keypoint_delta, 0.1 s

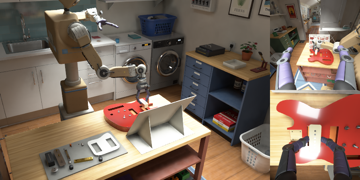R 84 872 1525, 10 98 -19, -87 -1 -49, 28, tips 0 -23 146, 0 22 146. L -187 432 1877, 61 21 -76, -78 0 -62, 126, tips 0 75 146, 0 -74 147. Base. Camera 979, 1 46 89, 100 -3 0

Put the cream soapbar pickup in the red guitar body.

R509505512491500496518501509t500515495i500477491 L500500500500500500500500499 B500500500
